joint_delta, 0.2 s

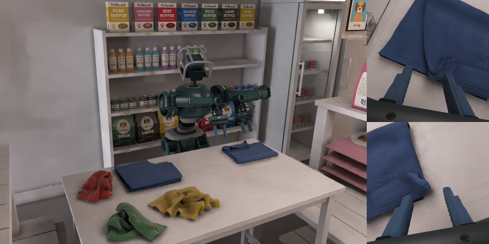R joints 111 24 -99 114 -100 87 -77, 449 -56 1004, 46 -8 -89, -22 -98 -2, 47. L joints 104 42 -93 121 -106 88 -93, 462 141 1005, 48 5 -88, 13 -99 2, 47. Torso joints 346. Base. Camera 1936 -1174 1723, -82 47 -33, 50 87 1

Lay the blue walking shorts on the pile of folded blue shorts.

R501487511457546525515500 L508484507458545532513500
